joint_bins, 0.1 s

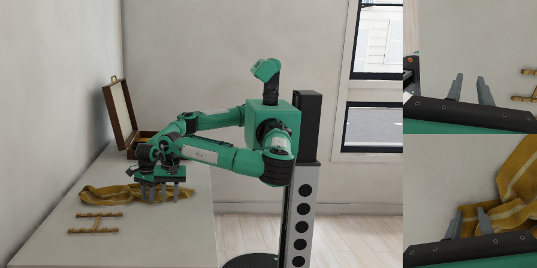R joints 87 -19 -99 48 -86 82 10, 606 233 19, 0 1 -100, 84 -54 -1, 30. L joints 105 81 -99 110 94 -93 -60, 492 480 134, 2 0 -100, 100 0 2, 28. Torso joints 580. Base. Camera 405 1667 686, -2 -97 -25, -100 1 2

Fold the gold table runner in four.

128 128 128 128 128 128 128 70 128 128 128 128 128 128 128 66 128 128 128 128
